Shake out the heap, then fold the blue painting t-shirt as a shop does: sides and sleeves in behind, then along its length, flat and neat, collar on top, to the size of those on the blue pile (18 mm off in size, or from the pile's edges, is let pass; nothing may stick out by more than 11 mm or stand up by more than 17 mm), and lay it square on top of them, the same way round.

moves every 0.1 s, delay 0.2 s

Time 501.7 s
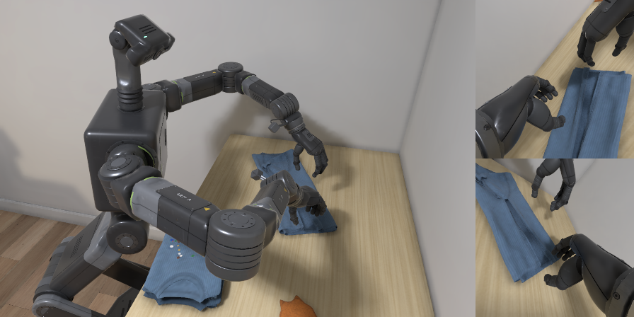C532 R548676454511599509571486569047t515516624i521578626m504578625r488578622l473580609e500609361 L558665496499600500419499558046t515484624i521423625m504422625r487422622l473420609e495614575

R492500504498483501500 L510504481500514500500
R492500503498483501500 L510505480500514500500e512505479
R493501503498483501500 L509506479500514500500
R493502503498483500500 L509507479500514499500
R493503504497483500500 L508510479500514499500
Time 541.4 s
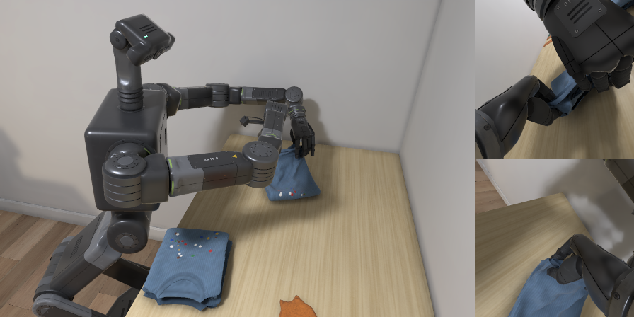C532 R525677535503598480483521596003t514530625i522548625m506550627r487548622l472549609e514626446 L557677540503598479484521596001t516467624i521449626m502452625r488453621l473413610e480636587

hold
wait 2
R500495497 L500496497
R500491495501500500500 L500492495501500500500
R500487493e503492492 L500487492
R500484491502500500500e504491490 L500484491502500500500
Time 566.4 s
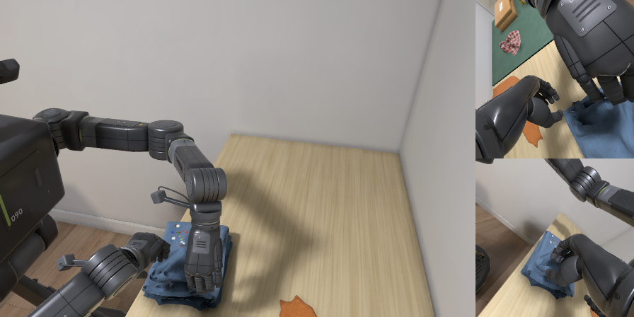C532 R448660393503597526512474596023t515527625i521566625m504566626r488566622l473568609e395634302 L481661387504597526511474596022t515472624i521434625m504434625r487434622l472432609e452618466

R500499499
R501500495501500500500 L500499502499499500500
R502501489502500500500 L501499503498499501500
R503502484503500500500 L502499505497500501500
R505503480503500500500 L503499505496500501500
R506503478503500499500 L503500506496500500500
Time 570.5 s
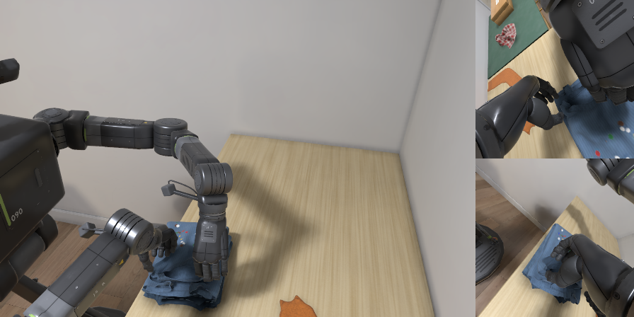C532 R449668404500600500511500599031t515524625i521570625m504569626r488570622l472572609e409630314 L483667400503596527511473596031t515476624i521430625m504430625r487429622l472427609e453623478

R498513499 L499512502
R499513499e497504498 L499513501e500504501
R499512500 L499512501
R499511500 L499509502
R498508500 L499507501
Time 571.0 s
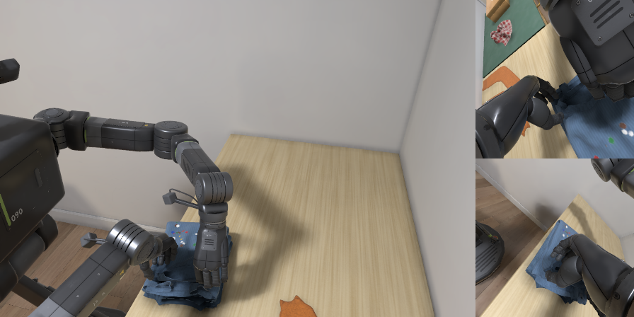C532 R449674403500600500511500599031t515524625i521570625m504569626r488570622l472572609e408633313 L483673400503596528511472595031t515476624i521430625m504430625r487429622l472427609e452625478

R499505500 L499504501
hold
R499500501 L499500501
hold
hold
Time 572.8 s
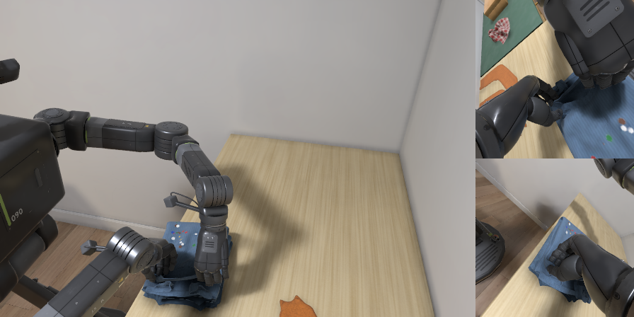C532 R449677402500600500511500599002t515538625i521556626m504553626r487555622l472557609e407634312 L483676402503596528511472595009t515468624i521441625m504445625r487447622l472442609e452627481

Rt500506499i500493499r500495499l501495500 Lt500496500i500504500m500505500l500505500
Rt500504499l500496500 Lt500496500i500505500m500505500l500505500
Rt501512496i499494498m501494497l500497500 Lt500495500i500505500
Rt502527489i499487494m501491495r500499500 Lt500494500i500505500
Rt504539480i498480490m501487493 Lt500493499i500506498
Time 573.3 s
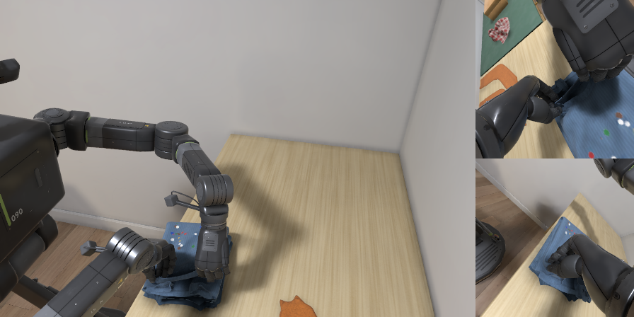C532 R449677401500600500511500599000t515537626i521552626m504550627r487548621l472550609e407634312 L483676403503596528511472595000t515464625i521447626m504451626r487453622l472450609e452627481

Rt505542477i497478489m501486492 Lt500494499i500504499
Rt505540478 Lt501480493i499510496m501506497
Lt503466485i498517493m501510495
Lt505458477i497522489m502513493
hold
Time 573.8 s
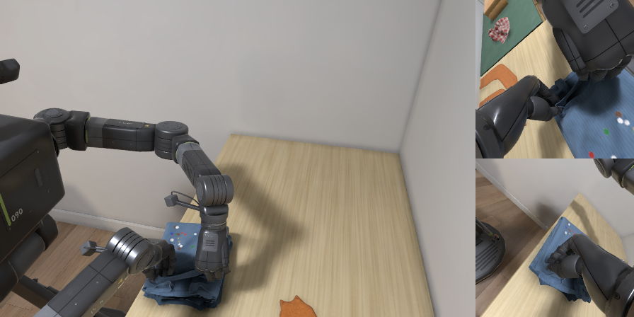C532 R449677401500600500511500599000t516540625i522552626m505550627r487547621l472549609e407634312 L483676403503596528511472595000t515463626i522450625m503452626r487453622l472451609e452627481

Lm503511493
hold
R499498500502500500500 L499498500501500499500m502512493
R499497499504500499500 L499497499502500499500t505460478
R499496499506500499500 L499495497503500499500
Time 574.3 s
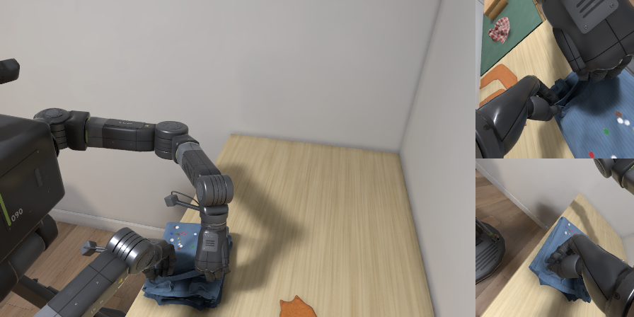C532 R449677401500600500511500599000t516541625i522552626m505550627r487547621l472549609e407634312 L483676403503596528511472595000t515461625i521449626m505451626r487453622l472451609e452627481

R499495499508500499500 L499493496504500500500
R499494498510500499500 L499493495505500499500
R500493497511500498500 L499494494505500499500
R499495497512500498500 L499496493506500499500
R499496497513500499500 L498497493506500499500
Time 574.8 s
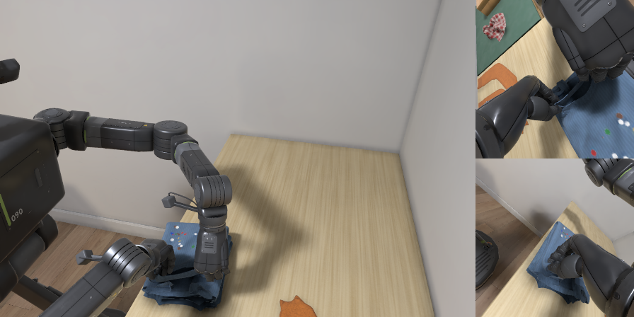C532 R449675401502599516511484598000t516541625i522552626m505550627r487547621l472549609e401638308 L483674401504594535511465593000t515461625i521449626m504452626r487453622l472451609e453624475

R499498497513500499500 L498499492506500499500
R500498497513501498500 L499500492507500499500
R499499497512501498500 L499500491506500499500
R499499496511500499500 L498499491506500499500
R499499497509500499500 L498499493504500499500
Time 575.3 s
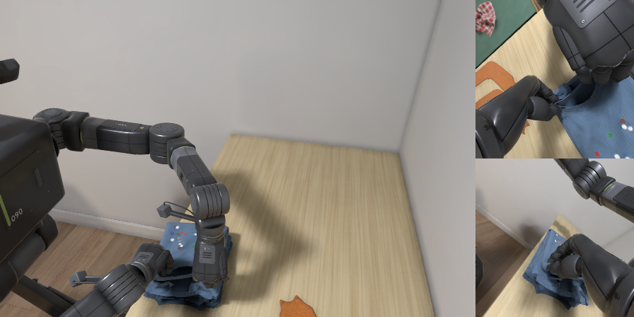C532 R449673400505593535511464593000t516541625i522552626m505550627r487547621l472549609e394643305 L483674397505589545510455589000t515461625i521449626m504452626r487453622l472451609e452622468

R499499498507500499500 L499499495503500499500
hold
R499499501 L499499500501500500500
hold
hold
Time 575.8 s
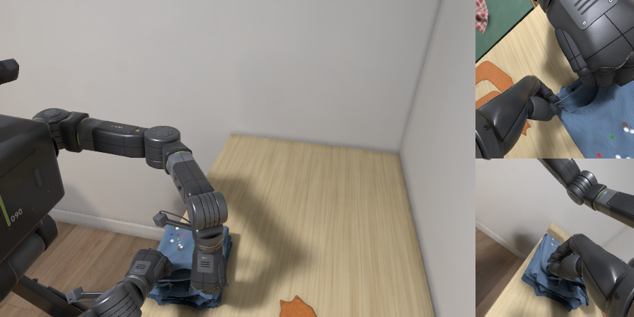C532 R449673399506588547510453588000t516541625i522552626m505550627r487547621l472549609e389649304 L483674394506587550509450586000t515461625i521449626m504452626r487453622l472451609e451620460

R499500501502500500500 L499500499501500500500
R498501500504500500500 L499501498503500499500
R498502499506499500500e494506500 L499502496506500499500
R499502498507499499500 L499503495507500499500
R499503499508500499500 L499504494508501499500
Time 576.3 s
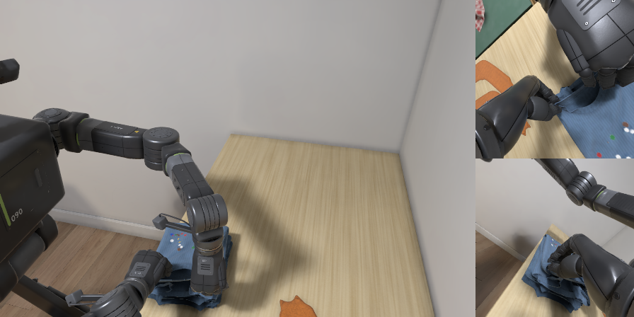C532 R448674399506587550510450586000t516541625i522552626m505550627r487547621l472549609e388650304 L483674394506585553509447584000t515461625i521449626m504452626r487453622l472451609e450620458

R498504499508500499500 L499504494507501499500
R498503500506500499500 L499502495506500499500
R499502500504500499500 L499501498505500499500
R499500501 L500500500
R499499501501500500500
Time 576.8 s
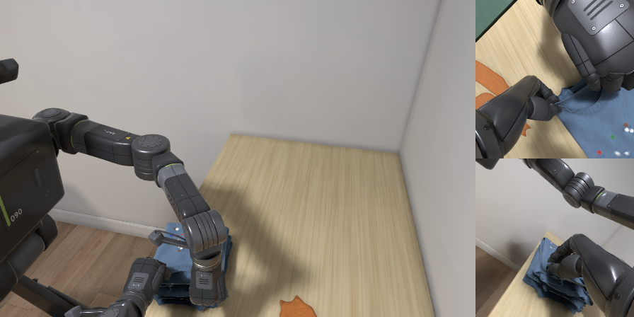C532 R448675398507579560509439579000t516541625i522552626m505550627r487547621l472549609e384655305 L483676391507578563509437577000t515461625i521449626m504452626r487453622l472451609e446620447

L499499501
hold
hold
Rt504536481i497481491m500489493r500501500l500502500 Lt505464481i498520490m501510494r500499500l500499500
Rt502518491i498493496m499498496r500508501l498507501 Lt502481491i499507496m500500497r500492500l499494501
Rt500497498i499507499m500510499r499516502l499514501 Lt500501498i500491500m500488500r500488500l499488501
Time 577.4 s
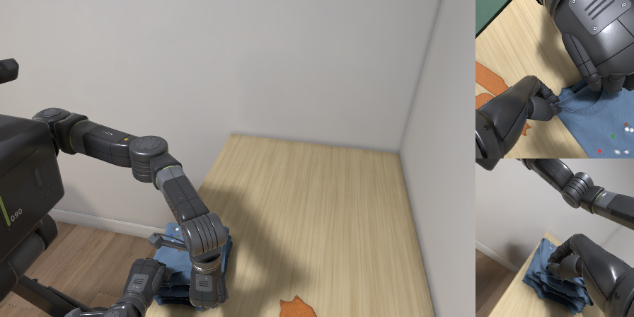C532 R448675398507579562509438578000t516541625i522552626m505550627r487547621l472549609e383656305 L483676391508577564509436576000t515461625i521449626m504452626r487453622l472451609e445620444

Rt500489500i500513501m501511499r500512500l501511500 Lt500509499i500487500m500485500r500486500l501485500
Rt500487500i500511500m501512500r501508499l501509499 Lt500512501i500488500m500487500r500490500l502493499
Ri500506500r501504499l501505499 Lt500509501i500494499m500494499l501494499
Rt500497500i500501499m500503500r500503500 Lt500503501i500499500m500499500
Ri500499500 Li500501500m500501500
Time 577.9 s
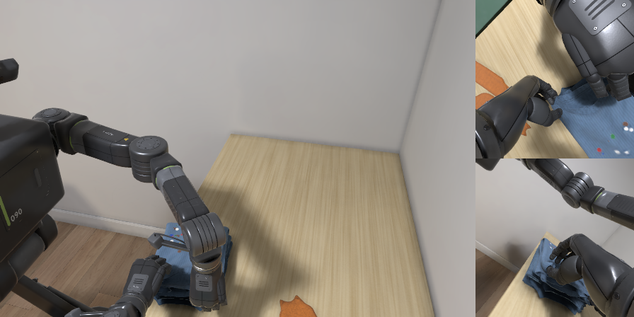C532 R448675398507579562509438578018t515531624i521564626m504563625r488562622l472564609e383656305 L483676391508577564509436576019t515469624i521436626m504436625r487437622l473437609e445620444

Rm500499500l500501500
Rt500501500
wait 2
R499499500 L499498501500499501500
R499499499
R499499498499500500500 L499497499
R499499497498500500500 L499497498499500500500
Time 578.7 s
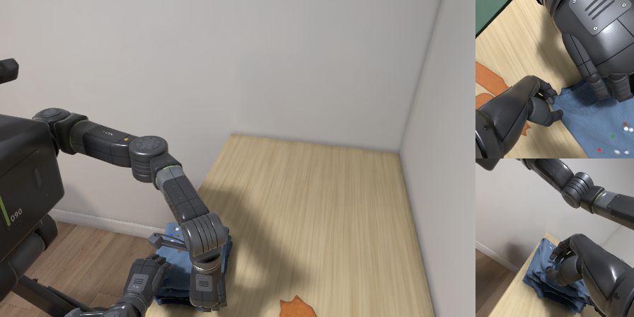C532 R448675398507579562509438578019t515530624i521564625m504564625r487564622l473566609e383656305 L483676391508577564509436576019t515471625i521436625m504436625r487436622l472434609e445620444

R499499496497500500500 L499498496
R499499495496500500500 L499499495498500500500
R498499493495500501500 L497499492498500500500
R498499492494500501500 L497499490498500500500
R498499491494500501500 L497499489498500500500
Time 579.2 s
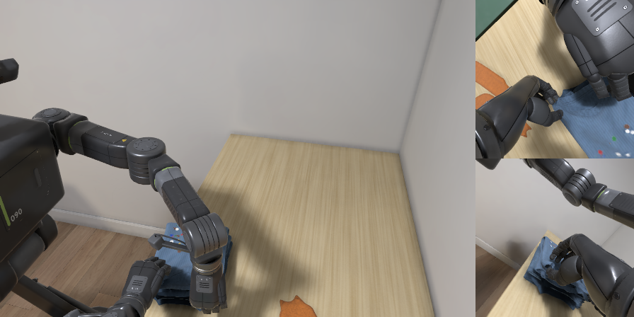C532 R448676396507581559509441580019t515530624i521564625m504564625r487564622l473566609e382654304 L483676389507578563509437577019t515471625i521436625m504436625r487436622l472434609e444620442

R498499490494500500500 L497498489497500500500
R498499490494500500500 L497498490497500500500
R498498491494500501500 L499498493497500500500
R499497490495500501500 L500497497496500501500
R499495489496500500500 L501494500492500501500
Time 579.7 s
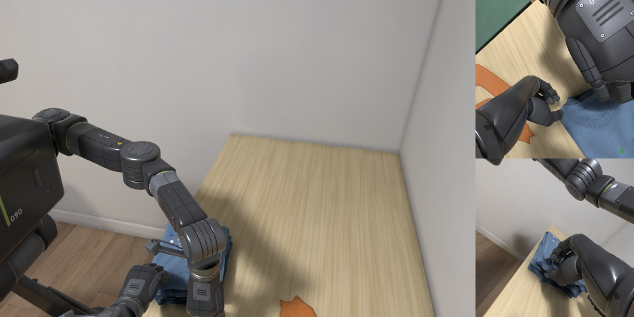C532 R447676390506586550510450586019t515530624i521564625m504564625r487564622l473566609e382650301 L482676383506580560509440580019t515471625i521436625m504436625r487436622l472434609e441620437

R500494489496500500500e499489495 L502490502489500501500
R501491491496500501500 L501486503488500501500
R502489489496500501500 L501484503488500501500e512495526
R502490488497500500500 L500485503489500501500
R503490488498500500500 L500486504489500502500
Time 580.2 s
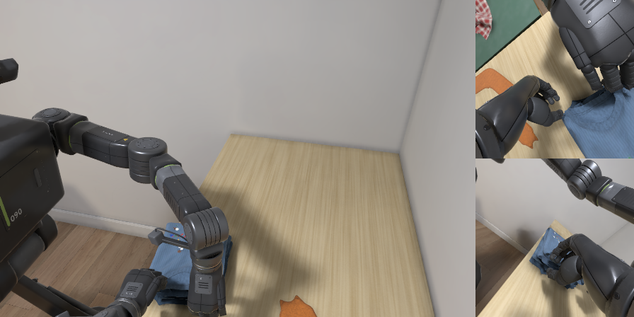C532 R447674384505590543511456589019t515530624i521564625m504564625r487564622l473566609e381645299 L483673381505588548510452587019t515471625i521436625m504436625r487436622l472434609e445620445

R504491489 L500487506490500502500
R507490488 L502488511490500501500
R508491488 L502489514491500501500
R508491488 L503489515491500501500
R508492490 L502490514492500501500
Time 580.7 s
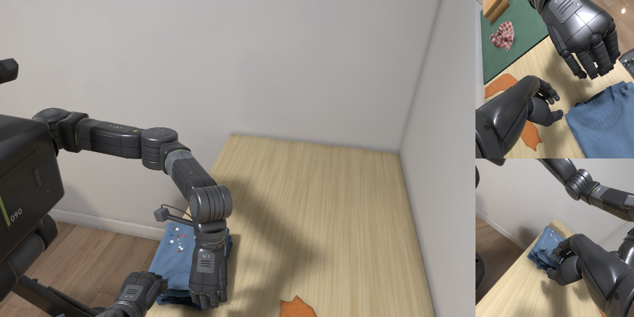C532 R450669377505591541511459591019t515530624i521564625m504564625r487564622l473566609e382642298 L484666383503596529511470595019t515471625i521436625m504436625r487436622l472434609e451620461

R507492491 L502492513493500501500
R506494493 L501494511495500501500
R504496496 L500495508497500501500
L499497504
hold
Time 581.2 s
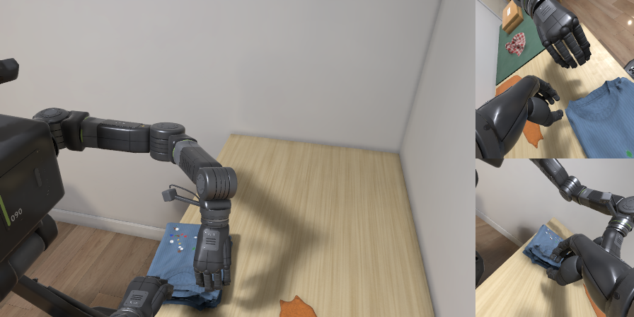C532 R454666372504591541511459591019t515530624i521564625m504564625r487564622l473566609e383641298 L485663389502598518511481598019t515471625i521436625m504436625r487436622l472434609e452621470

hold
L496500507498500500500
L493500513495500500500
L489500522492500501500
L485500527490500501500
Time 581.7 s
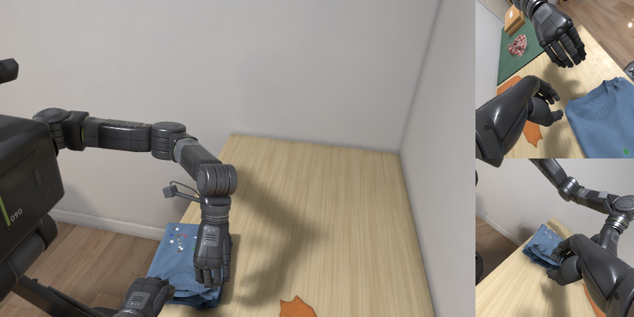C532 R454666371504591541511459591019t515530624i521564625m504564625r487564622l473566609e383641298 L484662391501599516512484598019t515471625i521436625m504436625r487436622l472434609e452622472

L482502532489500501500e494515550
L480502534488500501500
L480502535488500502500
L480502536487500502500
L480502536487500502500
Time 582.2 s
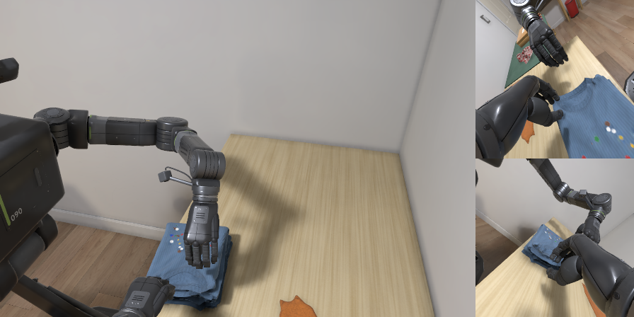C532 R454666371505591541511459591019t515530624i521564625m504564625r487564622l473566609e383640298 L476663404500600498512502599019t515471625i521436625m504436625r487436622l472434609e450629495

L480502536488500502500
L480502536488500502500
L480502535487500502500
L480503535487500502500
L480503535488500502500
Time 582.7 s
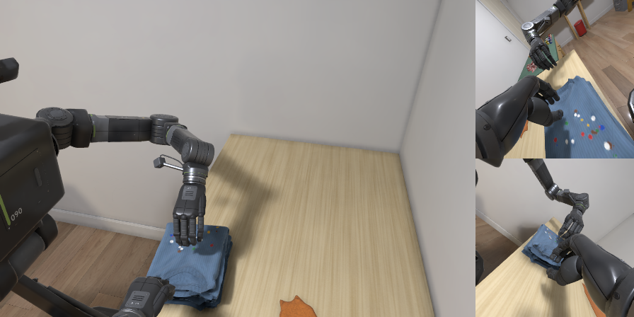C532 R454666372504591541511459591019t515530624i521564625m504564625r487564622l473566609e383641298 L465665423497596473511527596019t515471625i521436625m504436625r487436622l472434609e435640524

L482503533489500502500e466502535
L484503528490500501500
L487502522492500501500
L490501516494500501500
L494500508
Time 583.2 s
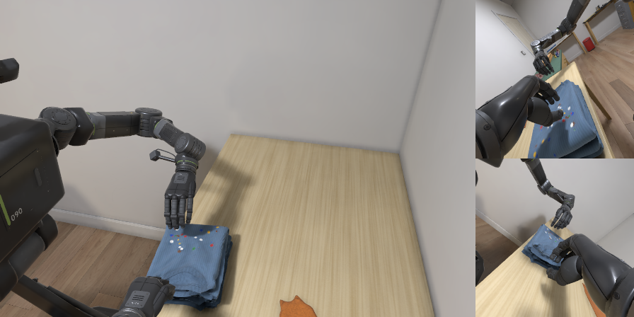C532 R454666372504591541511459591019t515530624i521564625m504564625r487564622l473566609e383641298 L457666437496590456510544589019t515471625i521436625m504436625r487436622l472434609e418642541

hold
L499499500500501500500
hold
hold
hold
